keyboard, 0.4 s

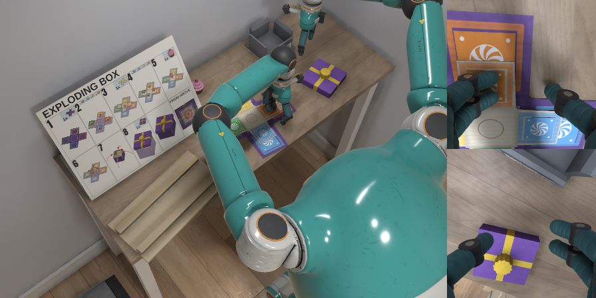R 255 1134 1093, 1 100 -1, 33 0 94, 57, tips 0 -38 145, 12 37 146, -12 37 146. L 163 1216 875, 2 100 -6, 50 -6 -86, 47, tips 0 33 146, 12 -32 146, -12 -32 146. Base. Camera 2021, 0 85 52, 100 0 0

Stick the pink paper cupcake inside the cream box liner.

L> d1 r20
